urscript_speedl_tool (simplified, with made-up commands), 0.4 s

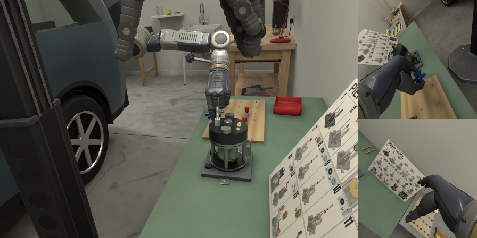R 1 40 258, 0 100 0, 100 0 -8, 96, tips 15 -12 123, 21 106 124, 4 106 125, -13 107 122, -28 104 102. L 84 350 784, -1 100 -3, 23 3 97, 13, tips 15 -28 124, 15 -66 125, 7 -46 62, -10 -43 56, -22 -41 51. Base. Camera 1288, -3 42 91, 100 8 0

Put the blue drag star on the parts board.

right: speedl(in_tool([0.000, 0.000, 0.000, 0.00, 0.00, 0.00]), a=5)
right: rq_move(0)
right: set_thumb([0.000, 0.000, 0.000])
right: set_index([0.000, 0.000, 0.000])
right: set_middle([0.000, 0.000, 0.000])
right: set_ring([0.000, 0.000, 0.000])
right: set_little([0.000, 0.000, 0.000])
left: speedl(in_tool([0.005, 0.030, 0.100, -0.02, 0.00, 0.16]), a=5)
left: rq_move(255)
left: set_thumb([0.000, 0.000, 0.000])
left: set_index([0.000, 0.000, 0.000])
left: set_middle([0.000, 0.000, 0.000])
left: set_ring([0.000, 0.000, 0.000])
left: set_little([0.000, 0.000, 0.000])
set_base([0.000, 0.000, 0.000])
